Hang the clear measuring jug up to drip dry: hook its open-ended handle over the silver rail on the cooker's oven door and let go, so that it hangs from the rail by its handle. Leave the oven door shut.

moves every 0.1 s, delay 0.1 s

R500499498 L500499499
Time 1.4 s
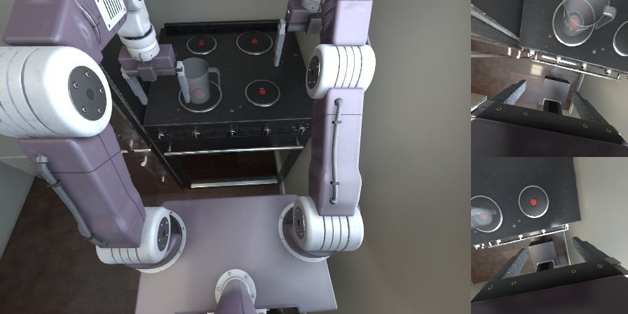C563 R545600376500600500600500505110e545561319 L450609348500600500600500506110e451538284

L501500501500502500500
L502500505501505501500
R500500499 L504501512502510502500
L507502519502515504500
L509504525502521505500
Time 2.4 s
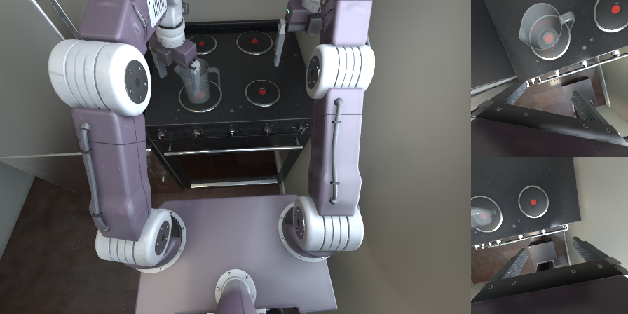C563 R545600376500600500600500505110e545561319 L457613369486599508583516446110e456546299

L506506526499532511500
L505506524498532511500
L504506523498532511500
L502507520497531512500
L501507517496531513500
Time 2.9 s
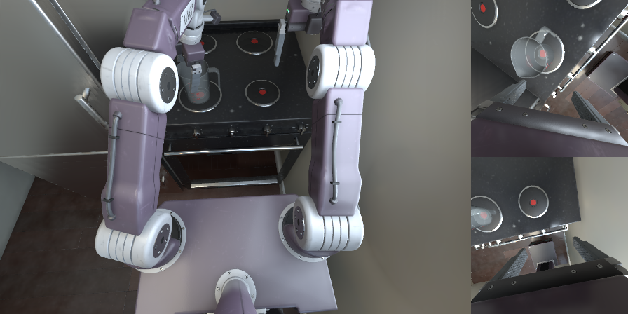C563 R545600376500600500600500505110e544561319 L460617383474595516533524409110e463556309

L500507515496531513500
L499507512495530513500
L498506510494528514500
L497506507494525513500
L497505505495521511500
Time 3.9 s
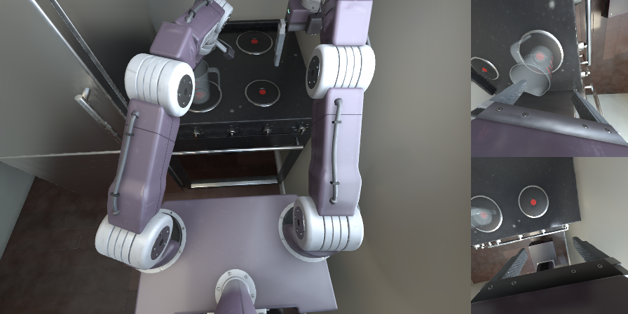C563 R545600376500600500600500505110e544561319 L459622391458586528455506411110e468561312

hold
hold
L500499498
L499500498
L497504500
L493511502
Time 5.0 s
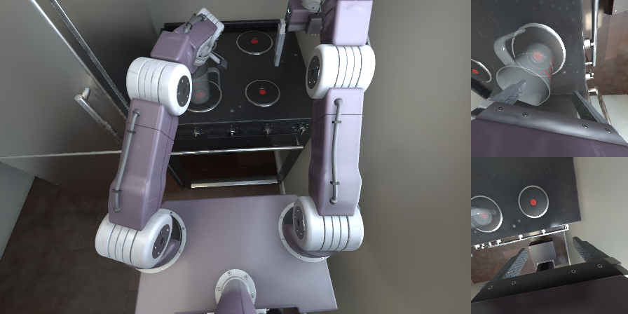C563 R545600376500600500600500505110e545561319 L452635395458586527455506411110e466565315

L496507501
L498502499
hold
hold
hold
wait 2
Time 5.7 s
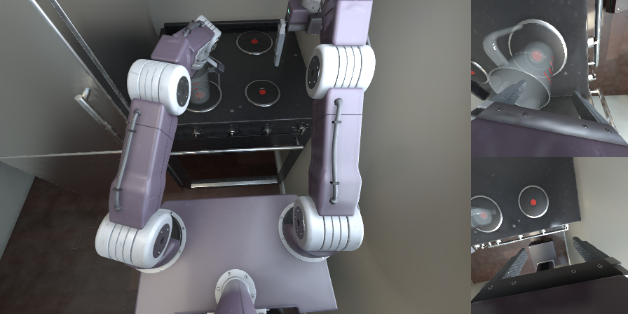C563 R545600376500600500600500505110e545561319 L451639396458586528455506411110e465567316

L499498498
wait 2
L500499498500500500460
L500499498500500500460
L500499499500500500460
L500500499500500500460
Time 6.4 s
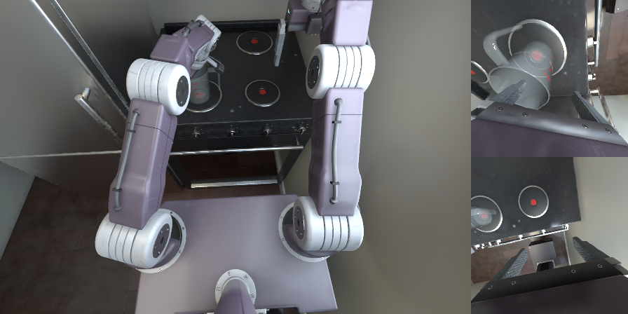C563 R545600376500600500600500505110e545561319 L451638396458586528455506411099e465566316

L499500499500500500460
L499499499500500500460
L499499498500500500470
L500499498
hold
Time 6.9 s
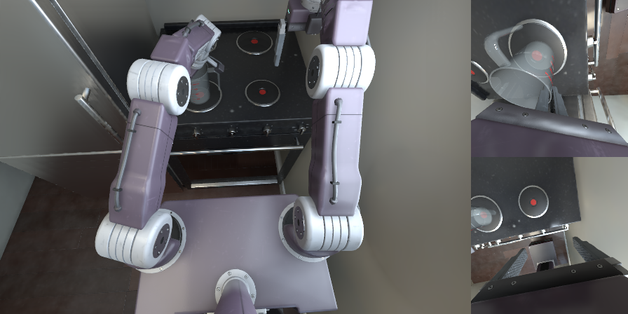C563 R545600376500600500600500505110e545561319 L451638396458586527455506411007e465567316

hold
L499498499
L499492499
L500483496
L504475484501498500500
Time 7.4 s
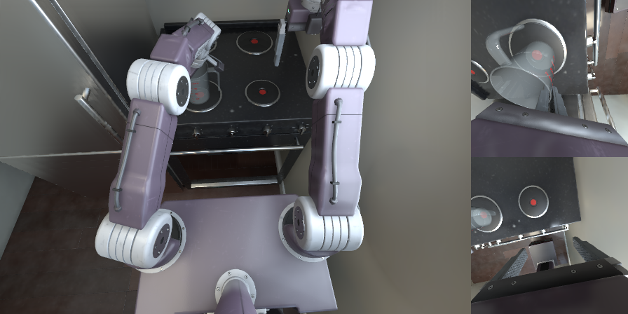C563 R545600376500600500600500505110e545561319 L451636396458586527455506411007e465567316

L509471469501497500500
L513479455500496499500
L515490447500494499500
L517497445499491500500
L518499445499489500500
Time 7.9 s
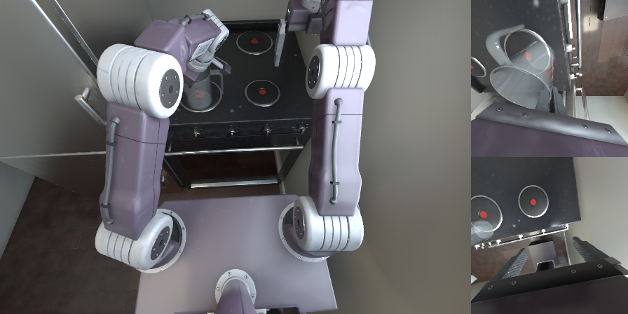C563 R545600376500600500600500505110e545561320 L456627377456586525462507408007e466551303

L519500446499487499500
L519500445499485499500
L519500444499483498500
L519501445500482497500
L519505448501481496500
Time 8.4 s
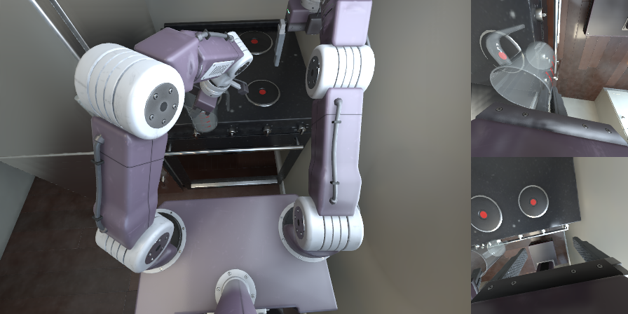C563 R545600376500600500600500505110e544561320 L466627348452587513486507401007e469543290

L517511452501480496500
L516518459501480496500
L516524466502480497500
L515530474502481497500
L514532480502481497500
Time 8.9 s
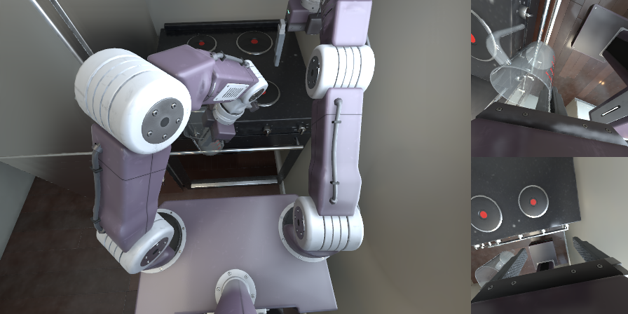C563 R545600376500600500600500505110e545561320 L475636327455589500522511403007e472541285

L512532486502480497500
L511531491503481497500
L511531495503481497500
L511530497503481498500
L511529500503481498500
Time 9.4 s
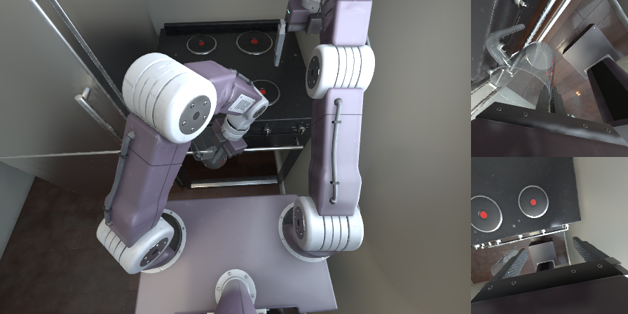C563 R545600376500600500600500505110e544561320 L482654322461591488555513418007e479548292

L510528502503481499500
L510527503503481499500
L510526504504481499500
L509524505504482499500
L508522505503483499500
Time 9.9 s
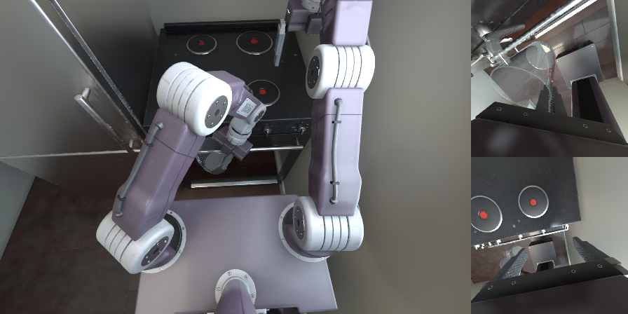C563 R545600376500600500600500505110e544561320 L487669323468592479581515443007e484559301

L506516504502488499500
L503509503501492500500
L501503501501496500500
hold
hold
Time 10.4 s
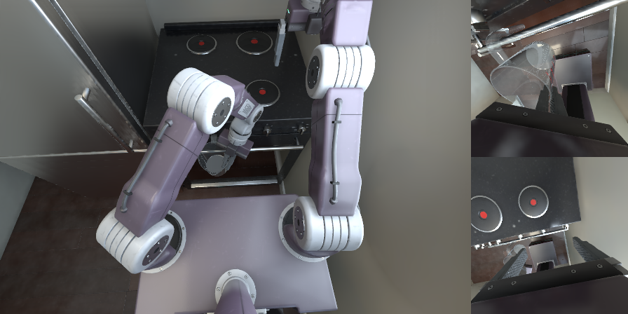C563 R545600376500600500600500505110e544561319 L490676325472593476589516458007e485565306

L500504500501500500500
L500510501502500501500
L500518503503500501500
L500524503504499500500
L500528503504499500500
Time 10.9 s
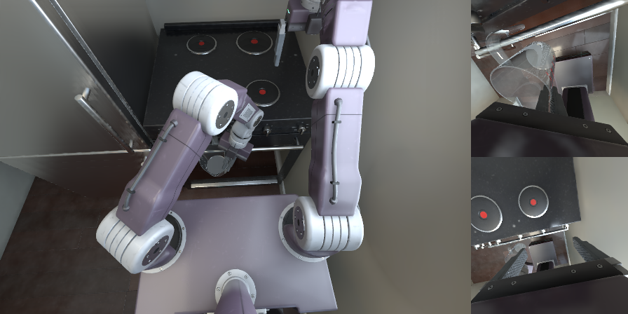C563 R545600376500600500600500505110e544561320 L490682326472593478589517458007e486568308

L499530503504500500500
L499531504504500500500
L499531505505500500500
L499530505505500500500
L499529505504500500500
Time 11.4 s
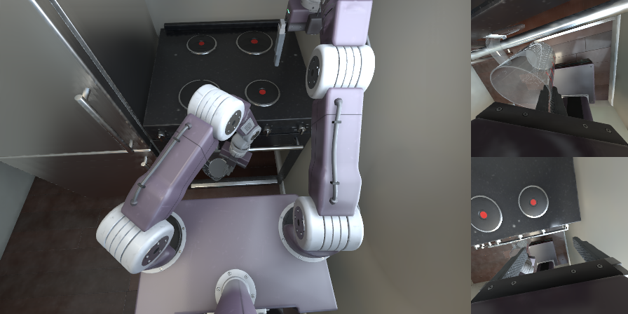C563 R545600376500600500600500505110e544561319 L490699329472595485589520460007e490579312

L499528506504500501500
L499527506504500501500
L500521506504500500500
L499515504
L499509503502500500500
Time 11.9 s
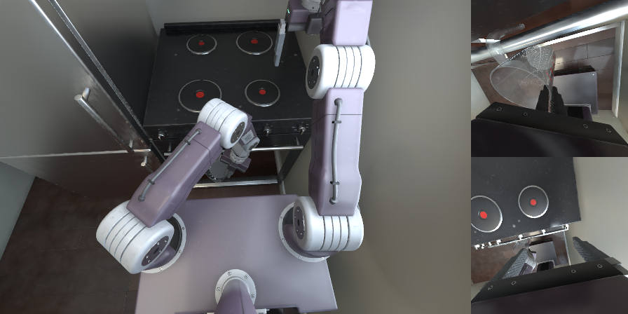C563 R545600376500600500600500505110e544561319 L490713332471595490589523462007e492591314

L499505501
hold
hold
hold
L500499500500500500533
hold
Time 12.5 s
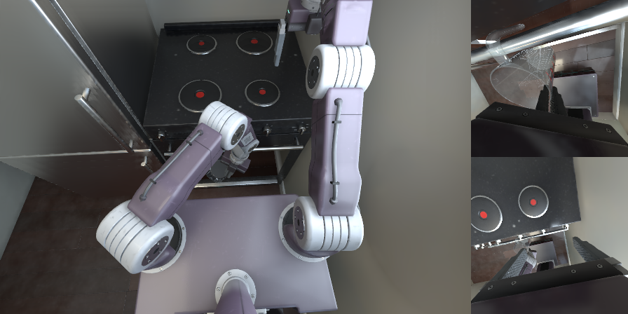C563 R545600376500600500600500505110e544561319 L490715333471595491589523462007e492594315

L499499499
hold
L500498499
L501493500
L503486500
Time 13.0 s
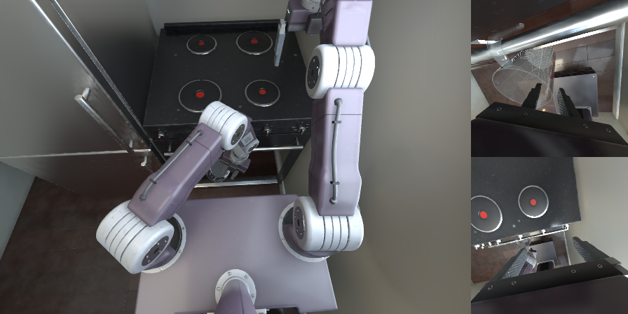C563 R545600376500600500600500505110e544561320 L490715333471595491589524462040e492594315

L507474501
L510463502
L511457500
L509455496500500500500
L506454490
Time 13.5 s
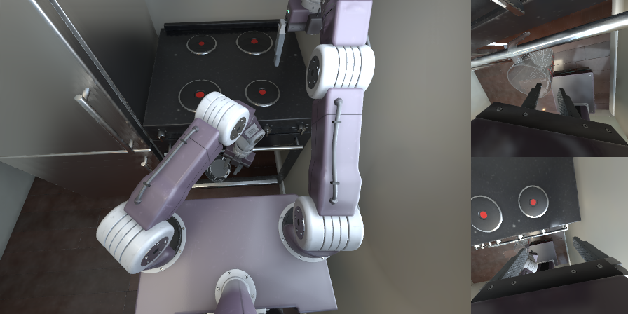C563 R545600376500600500600500505110e544561320 L494700334471595491589523462040e492582311

L503455485
L501457483
L500461482
L500471486
L499481490
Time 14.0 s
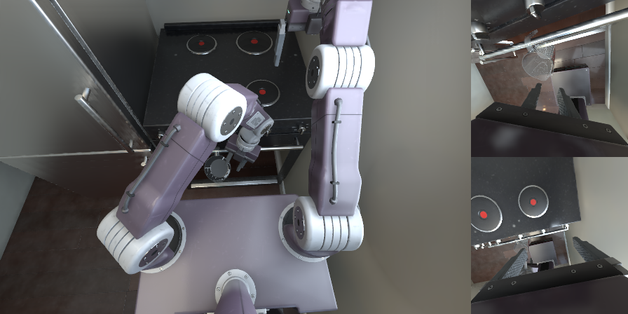C563 R545600376500600500600500505110e544561320 L496677327472596492589523462040e489563302

L499491495
L499497498
hold
hold
hold
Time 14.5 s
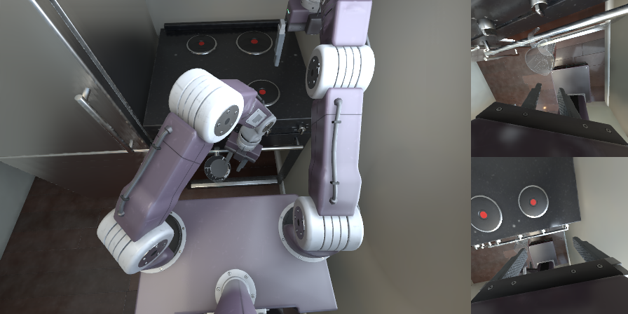C563 R545600376500600500600500505110e544561320 L496673325471595491589523462040e488560299

hold
hold
hold
hold
hold
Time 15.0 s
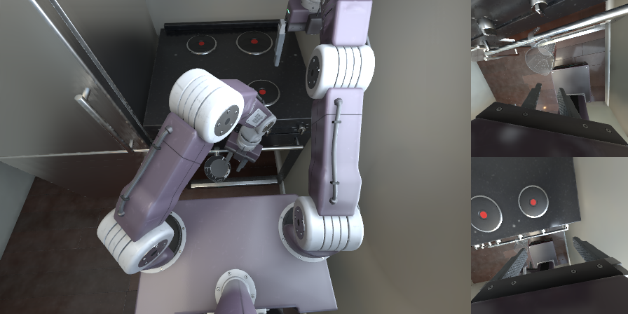C563 R545600376500600500600500505110e544561320 L496673325471595491589523462040e488560299

hold
hold
hold
hold
hold
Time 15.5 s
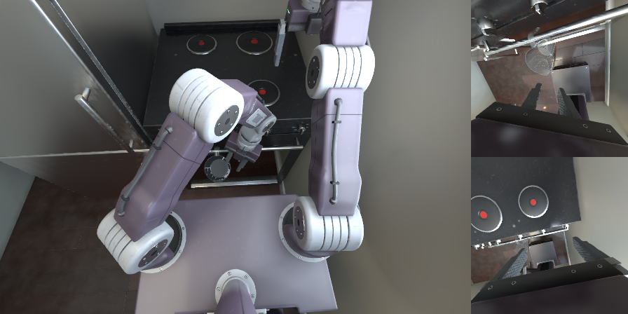C563 R545600376500600500600500505110e544561320 L496673325471595491589523462040e488560299

done
